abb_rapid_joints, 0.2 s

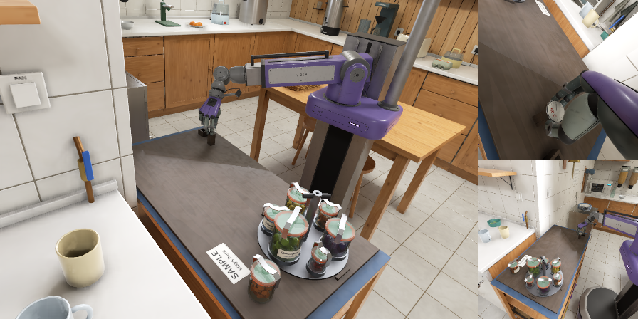R joints 55 79 44 38 -72 -85, 448 -366 82, 0 0 -100, 94 35 0, 33, tips 15 21 122, 24 69 123, 6 69 123, -8 30 75, -17 31 67. Torso joints 702. Base. Camera 1294 390 674, -69 -48 -54, -63 77 11
MoveAbsJ [54.5,79.0,43.6,37.7,-72.1,-84.8], vmax, fine, tool0;
g_MoveTo 33.1;
Set_thumb [14.7,21.0,121.7];
Set_index [24.0,69.0,123.1];
Set_middle [6.0,69.2,122.5];
Set_ring [-8.5,30.5,75.2];
Set_little [-17.3,31.1,66.7];
Set_torso [702.4];
Set_base [0.0,0.0,0.0];

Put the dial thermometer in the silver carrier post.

g_MoveTo 18.3;
Set_thumb [15.9,34.9,118.3];
Set_index [22.9,60.8,121.6];
Set_middle [5.9,63.2,120.5];
Set_ring [-8.4,29.5,71.1];
Set_little [-15.7,30.5,63.9];
Set_base [-0.1,0.0,0.0];
